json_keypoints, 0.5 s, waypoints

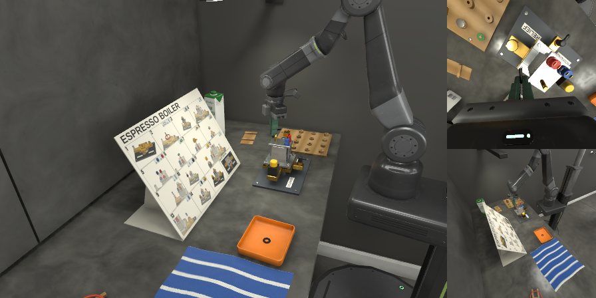R 501 -44 153, 1 0 -100, -75 67 0, 4. Base. Camera 86 998 664, 47 -75 -46, -86 -51 -4
{"arm": {"points": [500.7, -44.7, 272.9, 510.4, -52.3, 152.9, 492.3, -36.1, 152.9]}, "base": [0.0, 0.0, 0.000]}

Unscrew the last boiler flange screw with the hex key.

{"arm": {"points": [500.8, -45.3, 272.3, 510.7, -47.5, 152.3, 491.6, -41.6, 152.3]}, "base": [-0.2, -0.1, 0.000]}
